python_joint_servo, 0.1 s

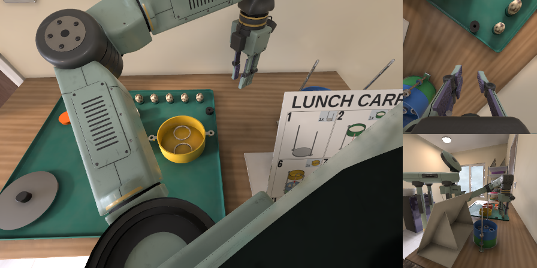R joints -1 111 77 97 66 99 -13, 525 -382 106, -1 -1 -100, 100 4 -1, 33. Torso joints 619. Base. Head -33 55. Camera 217 -39 437, 48 -31 -82, -54 -84 0
arm.servo_j([-0.020, 1.946, 1.336, 1.693, 1.158, 1.734, -0.222])
arm.gripper.move(0.033)
torso.move(0.619)
base.move(0.000, 0.000, 0.000)
head.move(-0.576, 0.958)

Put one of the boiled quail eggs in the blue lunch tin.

arm.servo_j([-0.154, 1.916, 1.316, 1.764, 1.172, 1.738, -0.155])
